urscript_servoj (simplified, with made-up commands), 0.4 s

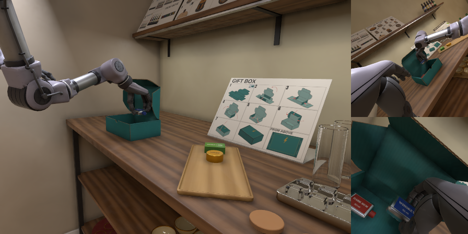R joints 12 -7 95 -26 -67 26, 562 -283 113, 11 -6 -99, 90 -43 12, 41, tips 15 18 124, 23 74 126, 5 74 125, -13 74 122, -33 69 109. L joints -10 14 138 56 -76 -34, 395 140 208, 25 -36 -90, -51 74 -44, 96, tips 15 12 123, 26 -106 124, 5 -107 126, -16 -106 122, -40 -103 103. Torso joints 658. Base. Camera -286 -837 266, 90 40 -18, 41 -91 1
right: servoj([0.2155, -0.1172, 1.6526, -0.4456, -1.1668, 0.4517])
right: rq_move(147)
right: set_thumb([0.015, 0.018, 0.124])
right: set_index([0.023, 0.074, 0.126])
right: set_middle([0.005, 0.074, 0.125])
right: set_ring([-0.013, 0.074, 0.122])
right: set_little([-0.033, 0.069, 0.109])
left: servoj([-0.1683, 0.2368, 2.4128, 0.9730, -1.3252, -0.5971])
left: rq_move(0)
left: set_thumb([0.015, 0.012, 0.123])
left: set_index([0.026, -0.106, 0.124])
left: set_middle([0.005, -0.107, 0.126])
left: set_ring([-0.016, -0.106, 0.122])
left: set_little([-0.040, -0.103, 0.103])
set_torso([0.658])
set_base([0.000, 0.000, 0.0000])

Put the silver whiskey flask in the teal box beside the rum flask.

right: servoj([0.1916, -0.1081, 1.5776, -0.4559, -1.0772, 0.4969])
right: rq_move(186)
right: set_thumb([0.017, 0.042, 0.118])
right: set_index([0.022, 0.060, 0.123])
right: set_middle([0.005, 0.068, 0.124])
right: set_ring([-0.013, 0.072, 0.121])
right: set_little([-0.033, 0.068, 0.109])
left: servoj([-0.1699, 0.2373, 2.4139, 0.9731, -1.3247, -0.5968])
left: set_index([0.026, -0.106, 0.125])
left: set_ring([-0.016, -0.107, 0.122])
set_base([0.000, 0.000, -0.0001])
